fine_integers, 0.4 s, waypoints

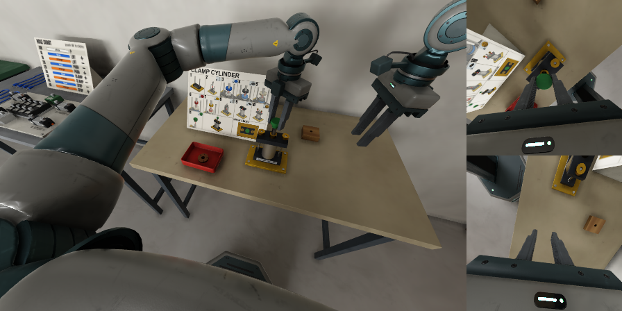R 549 -248 260, 0 0 -100, 99 14 0, 36. L 601 -8 215, 0 0 -100, -63 -78 0, 38. Base. Head 16 51. Camera 129 19 586, 60 17 -78, 27 -96 0
54861,-24761,25987,-20596,-23711,-43,3645,60144,-757,21486,29610,-10463,-20,3830,0,0,0,2729,8914

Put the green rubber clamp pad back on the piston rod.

54887,-24743,25976,-20601,-23719,-19,3645,60144,-778,21393,29577,-10454,-4,6030,-1,1,2,2717,8907
